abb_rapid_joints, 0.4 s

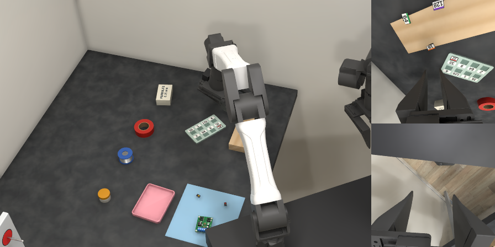R joints 44 12 107 66 88 43, 224 -93 910, -10 -5 -99, -1 100 -5, 75. L joints 7 50 63 52 94 45, 557 217 842, 26 3 -97, -61 78 -14, 24. Camera -657 665 2192, 65 -17 -74, -32 -95 -7
T_ROB_R: MoveAbsJ [43.7,12.4,107.4,66.3,88.1,43.4], vmax, fine, tool0;
T_ROB_R: g_MoveTo 75.0;
T_ROB_L: MoveAbsJ [7.2,50.0,63.3,52.0,93.7,45.5], vmax, fine, tool0;
T_ROB_L: g_MoveTo 23.5;

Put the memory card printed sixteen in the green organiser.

T_ROB_L: MoveAbsJ [7.0,58.2,49.4,66.6,90.2,56.8], vmax, fine, tool0;
